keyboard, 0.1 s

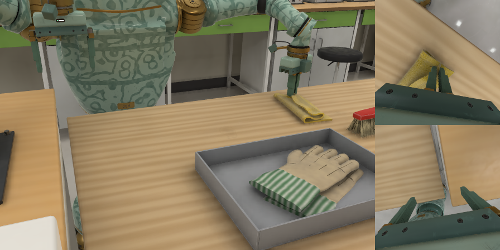R -291 226 823, 0 100 0, -94 0 -35, 110. L 350 386 1091, 0 100 0, 78 0 63, 7. Camera 412, 0 42 91, 100 -1 0

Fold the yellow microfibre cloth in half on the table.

L> r1 w1 z30
